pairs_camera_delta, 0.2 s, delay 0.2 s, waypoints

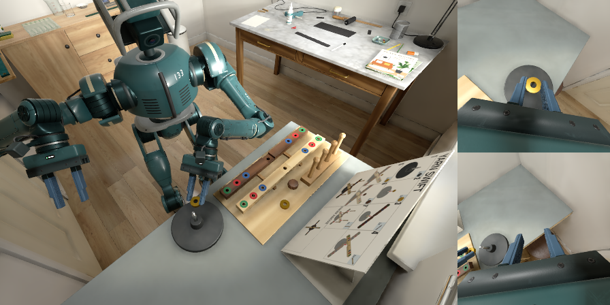R -371 111 534, 25 96 12, -95 27 -16, 43. L -95 133 655, -21 97 10, -95 -22 24, 29. Base. Camera 716, -5 -64 -77

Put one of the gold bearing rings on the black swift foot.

R: position x=-1 y=+0 z=+1 rotation rx=+0.0 ry=-0.1 rz=+0.1 | L: position x=-2 y=+2 z=+3 grip=-28 | base forward=+0 left=+0 turn_left=+0.0
